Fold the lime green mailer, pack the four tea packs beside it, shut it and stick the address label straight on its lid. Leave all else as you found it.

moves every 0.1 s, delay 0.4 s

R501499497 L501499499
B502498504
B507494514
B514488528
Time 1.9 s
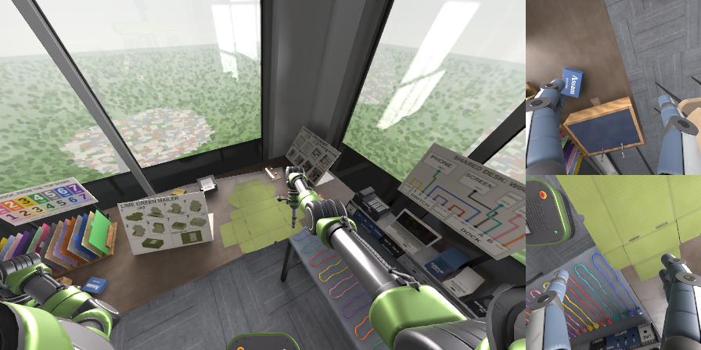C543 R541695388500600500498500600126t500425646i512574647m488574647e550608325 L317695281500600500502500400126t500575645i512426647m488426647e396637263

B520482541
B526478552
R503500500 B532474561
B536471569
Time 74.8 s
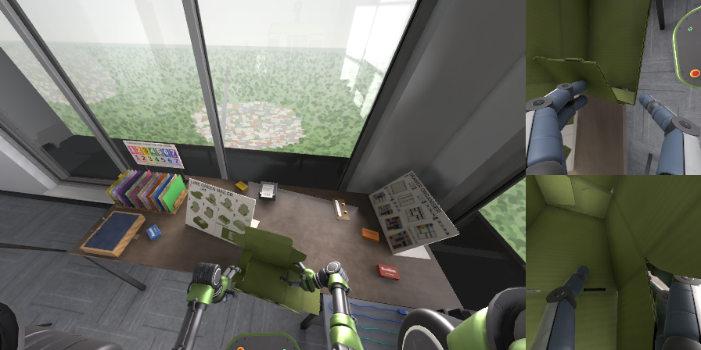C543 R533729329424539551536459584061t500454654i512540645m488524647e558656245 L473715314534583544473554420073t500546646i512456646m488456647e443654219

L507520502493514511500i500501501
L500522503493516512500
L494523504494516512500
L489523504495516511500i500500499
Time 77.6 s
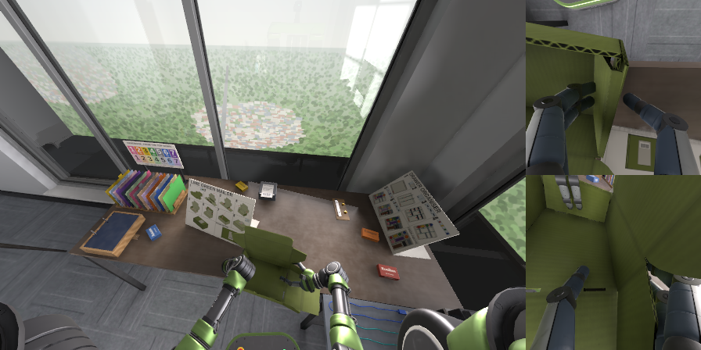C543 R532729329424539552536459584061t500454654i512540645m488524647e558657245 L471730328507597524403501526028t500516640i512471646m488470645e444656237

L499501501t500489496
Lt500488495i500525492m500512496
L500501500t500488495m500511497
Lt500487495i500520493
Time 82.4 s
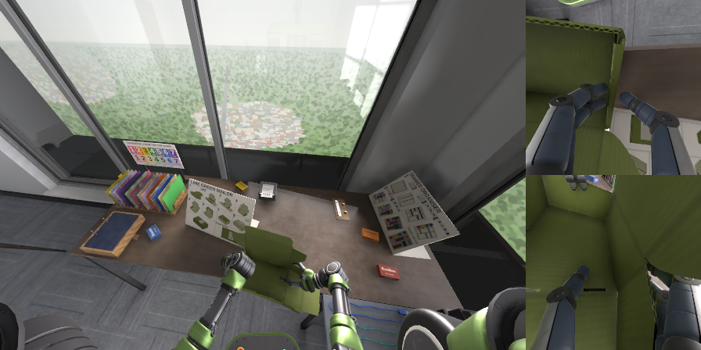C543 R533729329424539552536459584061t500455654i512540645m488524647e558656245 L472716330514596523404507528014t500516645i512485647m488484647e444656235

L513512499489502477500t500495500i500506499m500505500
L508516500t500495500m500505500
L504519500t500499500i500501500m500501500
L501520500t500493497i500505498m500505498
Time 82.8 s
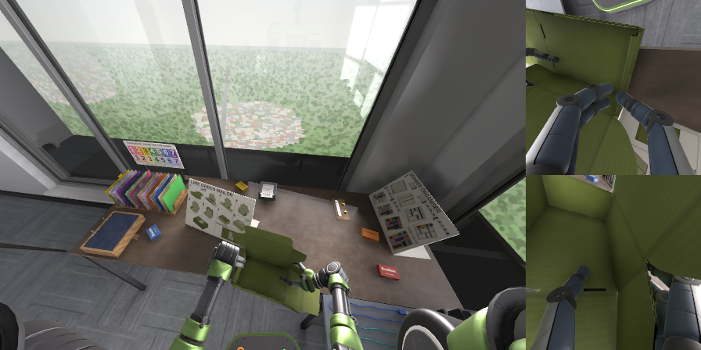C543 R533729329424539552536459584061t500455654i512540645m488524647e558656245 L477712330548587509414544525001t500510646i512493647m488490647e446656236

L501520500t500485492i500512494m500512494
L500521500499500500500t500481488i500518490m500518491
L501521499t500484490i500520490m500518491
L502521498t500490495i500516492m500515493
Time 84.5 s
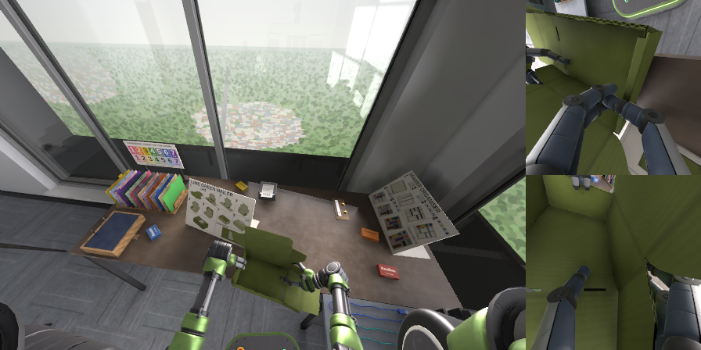C543 R532729329424539552536459584060t500455654i512540645m488524647e558656245 L478716329554584505417551524000t500497638i512499647m488496646e447656238

Lm500496502
Lt500510504i500496502
Lt500509504
Lt500509504i500495502m500495502
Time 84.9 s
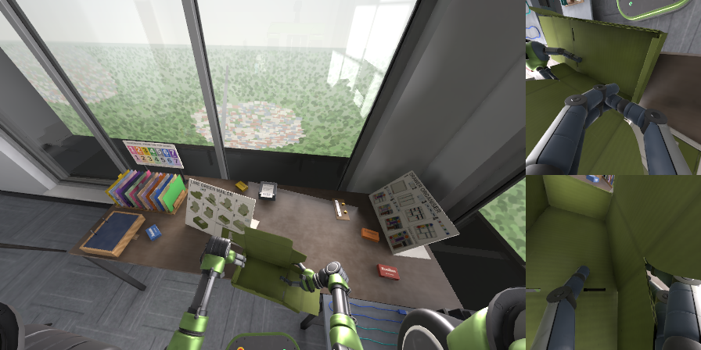C543 R533729329424539552536459584060t500455654i512540645m488524647e558656245 L478708329554584505418552524000t500498638i512499647m488497646e447656238

hold
L501501501t500509503
Li500494502
hold
Lt500500499i500500499m500502499
Lt500488495i500510495m500511495
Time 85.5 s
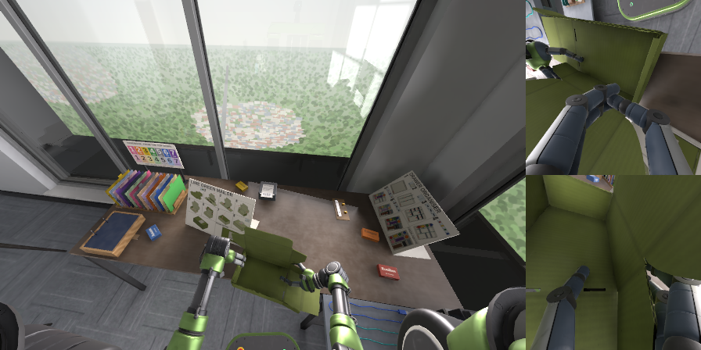C543 R533729329424539552536459584060t500455654i512540645m488524647e558656245 L478708329554584505418552523000t500501638i512500646m488496647e447656238

Lt500509503i500498500m500501500
Lt500510505i500496502
Rt500481495i500504501m500499499 L501500501499498500500t500513504i500486502m500488502
R501506501501502497500t500483492 L505499500496489498500t500514502i500481501m500481501
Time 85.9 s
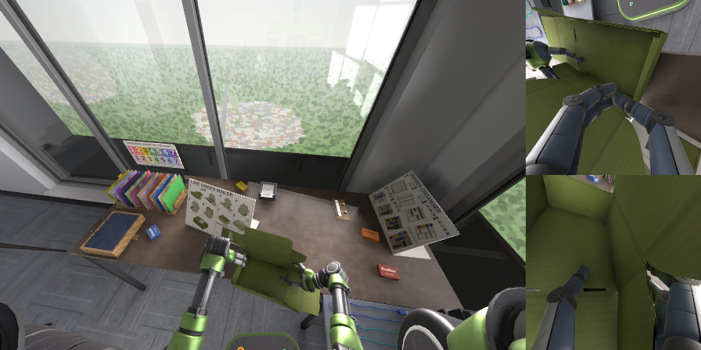C543 R533729329424539552536459584060t500455654i512540645m488524647e558656245 L478708329554584505418552523000t500504639i512497647m488496646e447656238

R502503500499502498500 L510498498491479497500t500519501i500481500m500477500
R502500498497503500500t500490494 L513499497488470495500t500523501i500478500m500475500
R503497497496503501500t500499496 L514500496486466495500t500520500i500478499m500478499
R505496496494505501500t500505498m500501500 L512503496486465494500t500512500
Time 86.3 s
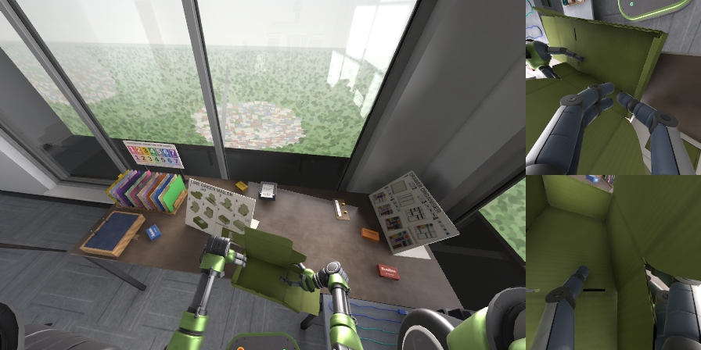C543 R533729330424539552537459584064t500452651i512543646m488523646e558656245 L478708329555584506417553520013t500517644i512487648m488487648e447656238

R508495496492508501500t500501499i500499500 L511505495486464494500
R510495496491510501500t500506500i500501500m500521500 L510508495486464494500t500502501
R511497495490511502500 L509510496485464495500t500500501i500499499
R511497495489511502500m500517500 L508512497485465495500
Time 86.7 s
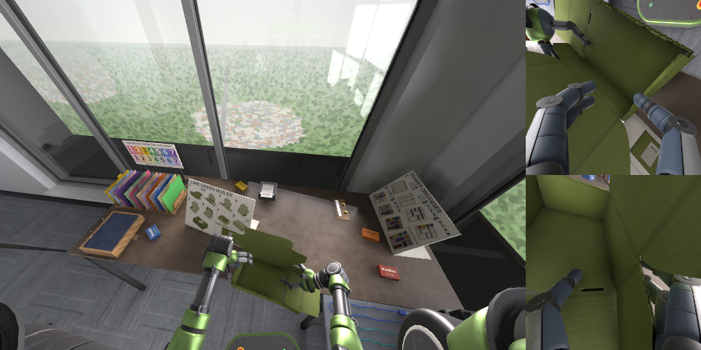C543 R533729328426541553540464584068t500449646i512544646m488523646e557656243 L482707328556582514420557484062t500541644i512462648m488461647e447656239

R511498495489511502500 L508512497485465495500m500501500
R512497495489511502500 L508512497485465495500
R512497495489511502500 L508511497485464495500
R513497495489511502500 L507510497485464495500
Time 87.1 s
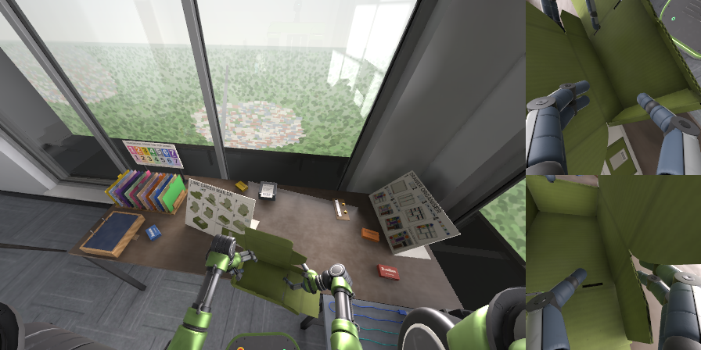C543 R537728327431546556550474582072t500454646i512544646m488541647e556656240 L486710328553581523437556446067t500542645i512459647m488458647e447656240

R514497495490511501500 L506510497484465495500
R518495495490511501500 L506509497483465496500
R523493495491512501500 L506508498482466496500
R528492495491512502500 L505506498481467496500
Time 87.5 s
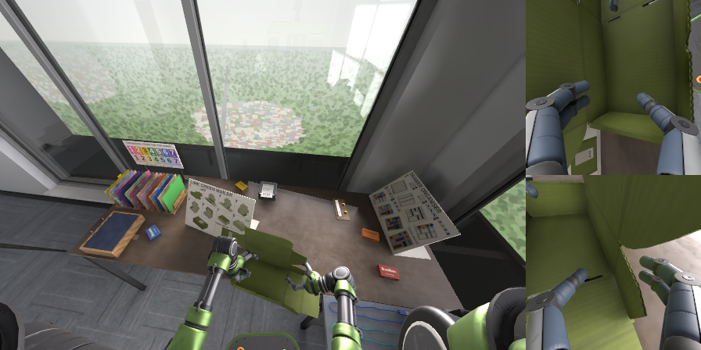C543 R541727326437552558561485578073t500454646i512544646m488544647e555656237 L488714327547583529468547418066t500542645i512459647m488459647e447656241

R532491495492512502500 L505505499479467496500
R535490495492511501500 L504504500478468497500
R535490495493510501500 L504503501478470498500
R526492497495508501500 L503502500484479499500
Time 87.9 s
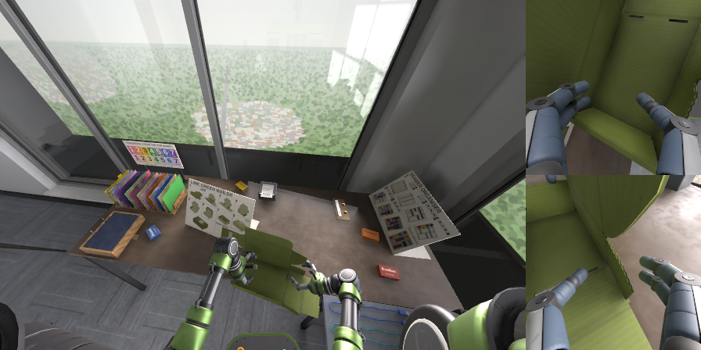C543 R549725325445558560572495570073t500454646i512544646m488544647e553656236 L490717327539587529508528404066t500542645i512459647m488459647e448656243

R515495498 L501501500491488499500
R506498499499502500500 L500500499
hold
R500500499
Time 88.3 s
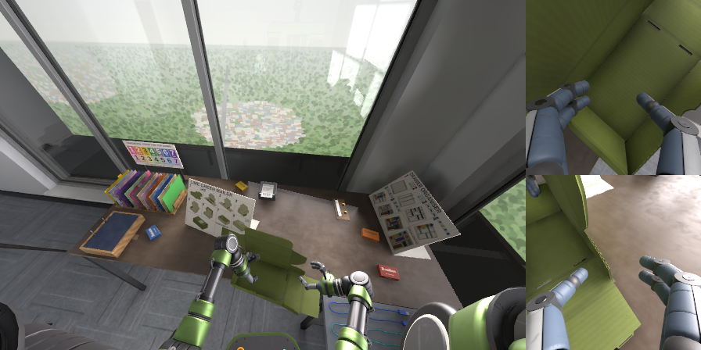C543 R559722324450561561578501563073t500454646i512544646m488544647e552656236 L491718327534592521536508407066t500542645i512459647m488459647e448656247

hold
hold
hold
R500501499 L500499498
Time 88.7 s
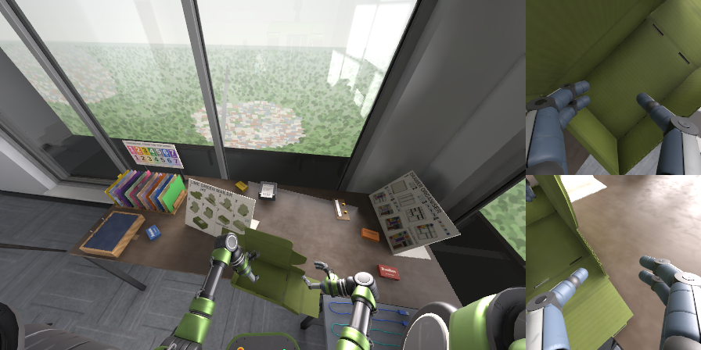C543 R560722324451562562579501561073t500454646i512544646m488544647e552656237 L491718327533592520540505408066t500542645i512459647m488459647e449656248

hold
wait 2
L499500499
hold
hold
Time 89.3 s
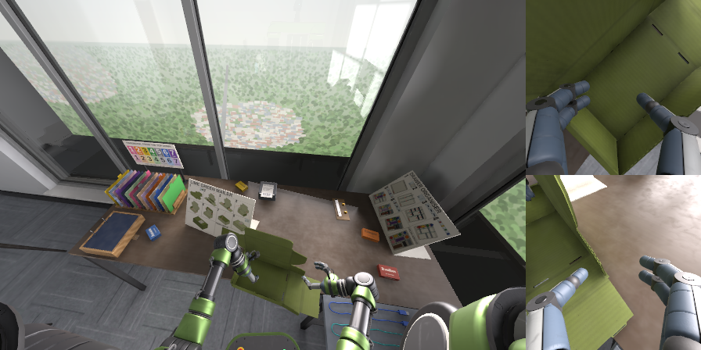C543 R560723323451562562579501561073t500454646i512544646m488544647e552656237 L491718326533592520539505408066t500542645i512459647m488459647e448656248

B499503496
B498512483
B497525466
B496536450
B494544440
B494548435
B495547436
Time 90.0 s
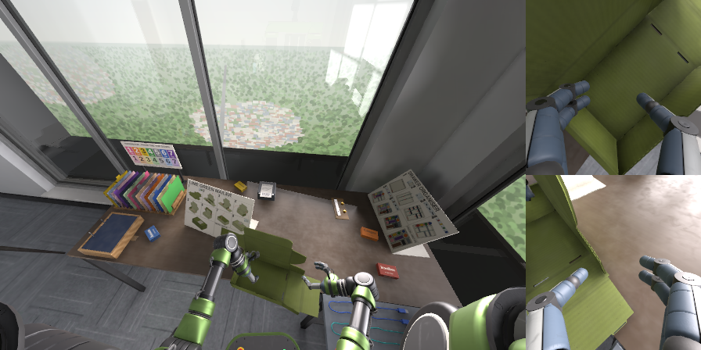C543 R559723323451562562579502561073t500454646i512544646m488544647e549656235 L490718326533592520539505408066t500542645i512459647m488459647e445656248

B495541443
B496531455
B498520471
hold
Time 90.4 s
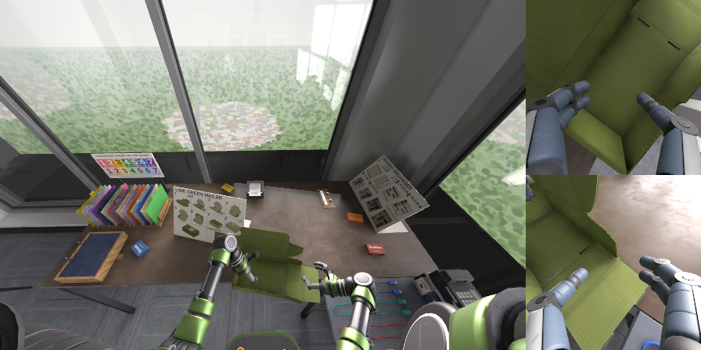C543 R560722324451562562579501561073t500454646i512544646m488544647e550656236 L491718327534592520539505408066t500542645i512459647m488459647e447656249

hold
hold
hold
hold
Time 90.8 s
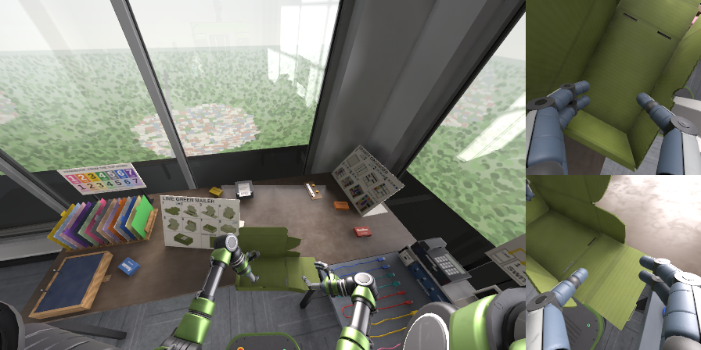C543 R561722324452562562579501561073t500454646i512544646m488544647e554656237 L492718327534592520539505408066t500542645i512459647m488459647e450656248

hold
hold
hold
hold
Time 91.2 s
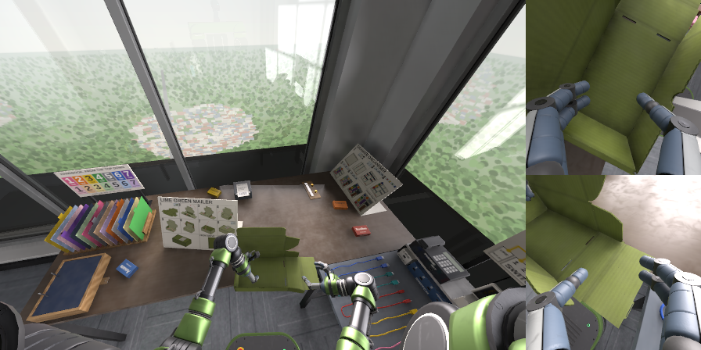C543 R560723323451562562579502561073t500454646i512544646m488544647e551656237 L490718326533592520539505408066t500542645i512459647m488459647e447656247

hold
hold
hold
R499499501500499500500 L499500499500499500500
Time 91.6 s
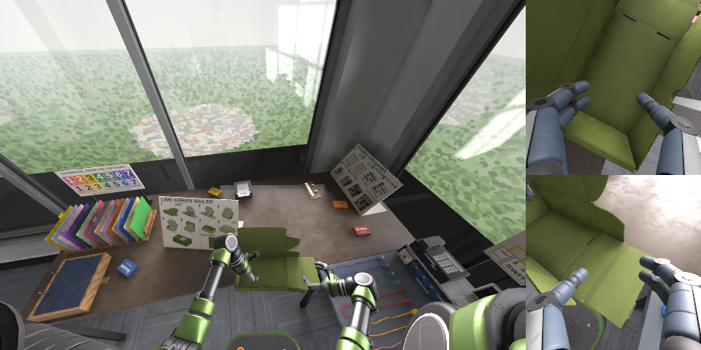C543 R560722323451562562579501561073t500454646i512544646m488544647e552656237 L491718326534592520539505408066t500542645i512459647m488459647e449656248

R496500511500496500500 L499505502499494501500
R494501522500492500500 L499510505499488501500
R491501531500489500500 L499514508498483502500
R490501535500487500500 L499516508498481502500
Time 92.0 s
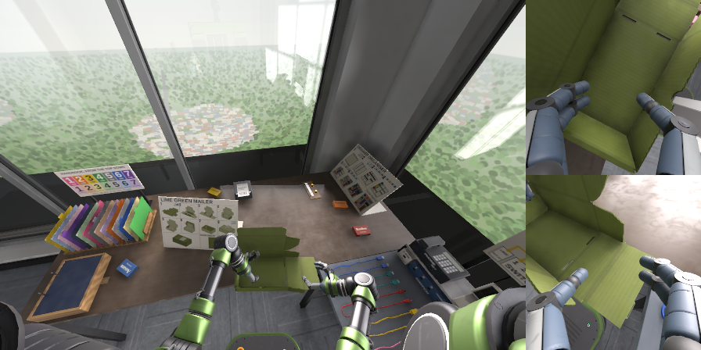C543 R560723324451562562579501561073t500454646i512544646m488544647e552656237 L491718326533592520539505408066t500542645i512459647m488459647e448656248

R489501535501486500500 L499517508498481502500
R487501533501487500500 L499517507499483502500
R481502525501489501500 L499519504
R475503517501491501500 L499520502500494501500
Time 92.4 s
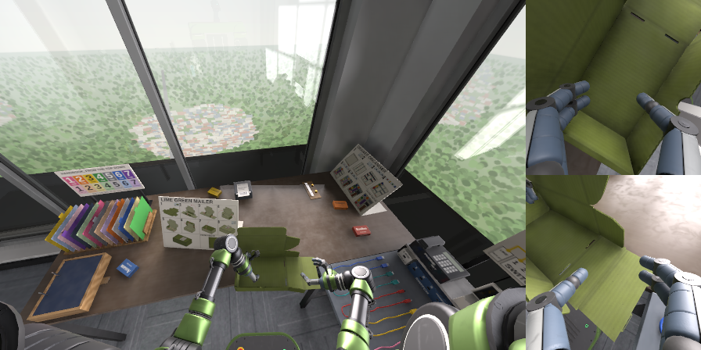C543 R558723330446562557574501568073t500454646i512544646m488544647e558656245 L491722328529593522551504414066t500542645i512459647m488459647e448656248

R470505510501493501500 L499520500
R468506507501493501500 L499518499
R467506506501494502500 L499516499
R469505506501494502500 L499513499
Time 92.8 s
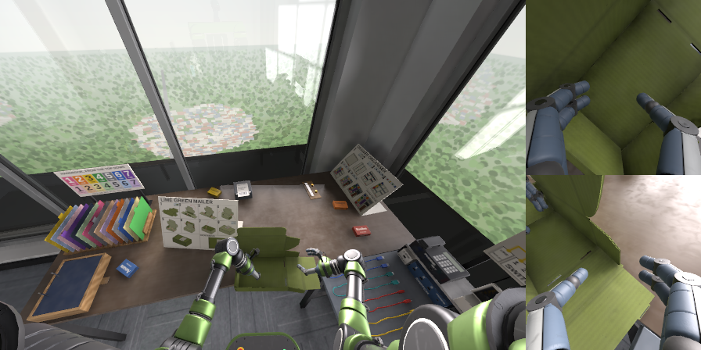C543 R553724340438561550564501577073t500454646i512544646m488544647e563655256 L490727330523594525564504424066t500542645i512459647m488459647e448656247

R477504503 L500509499
L500508499
hold
Lm500500501
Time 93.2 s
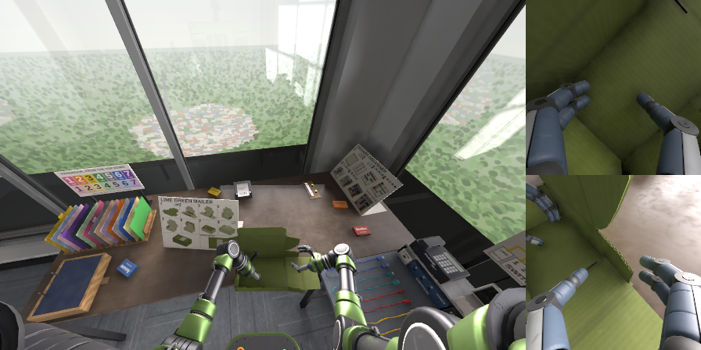C543 R543726343434560546558501582073t500454646i512544646m488544647e563655259 L490733331523594525565505424066t500542645i512459647m488459646e449656249

hold
R500499500
R500499501500499500500 Lt500500501
R499499501
